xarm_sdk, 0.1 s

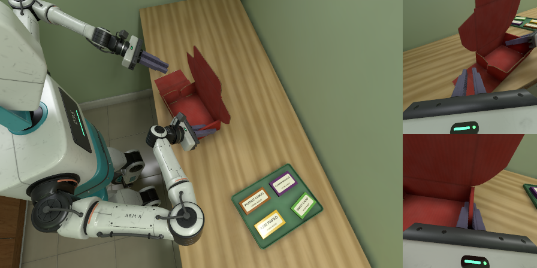R 546 -114 893, 81 0 -58, 0 -100 0, 9. L 491 209 972, 69 -46 -56, -56 -83 0, 16. Base. Camera 353 -449 1685, 17 39 -91, 89 -46 -3
right.set_servo_cartesian([545.6, -114.0, 892.7, 179.8, -54.5, 0.4])
right.set_gripper_position(59)
left.set_servo_cartesian([490.7, 208.8, 972.1, -179.6, -56.0, -34.3])
left.set_gripper_position(109)
base.move(0.0, 0.0, 0.0)

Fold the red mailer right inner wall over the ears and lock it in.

right.set_servo_cartesian([545.9, -114.2, 892.1, 179.6, -54.8, 0.5])
right.set_gripper_position(0)
left.set_servo_cartesian([494.3, 225.6, 965.1, -178.9, -55.7, -40.9])
